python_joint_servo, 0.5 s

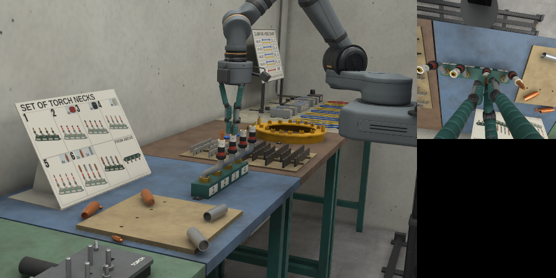R joints 28 -70 28 108 -14 52 -22, 459 157 172, -1 -1 -100, -77 64 0, 9. Torso joints 886. Base. Camera -127 1627 475, 40 -89 -21, -91 -42 3
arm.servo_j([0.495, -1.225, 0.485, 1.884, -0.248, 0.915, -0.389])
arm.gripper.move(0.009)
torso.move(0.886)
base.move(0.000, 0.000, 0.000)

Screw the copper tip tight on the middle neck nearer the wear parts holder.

arm.servo_j([0.531, -1.267, 0.500, 1.863, -0.244, 0.912, 0.681])
arm.gripper.move(0.000)
torso.move(0.888)
